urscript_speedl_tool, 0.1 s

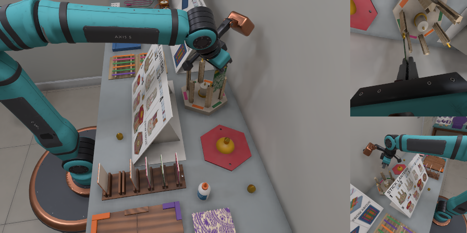R 148 493 588, 41 86 31, -61 0 79, 3. Base. Camera 700, -2 79 61, 100 2 0

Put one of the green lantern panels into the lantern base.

speedl(in_tool([0.082, 0.001, 0.123, 0.00, 0.00, 0.00]), a=5)
rq_move(254)
set_base([0.000, 0.000, 0.00])
